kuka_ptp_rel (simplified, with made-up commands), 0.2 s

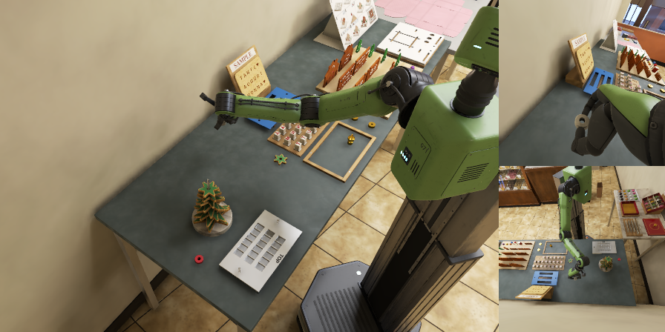R joints 25 39 71 -102 125, 477 -571 150, 31 -16 -94, -72 -68 -12, 13, tips 17 26 106, 18 64 108, 6 44 68, -10 41 61. Torso joints 851. Base. Camera 654 496 1159, -17 -63 -76, -97 25 1

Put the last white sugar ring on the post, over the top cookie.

PTP_REL {A1 -0.79, A2 -1.01, A3 6.13, A4 -0.73, A5 -5.83}
GRIP(11.5)
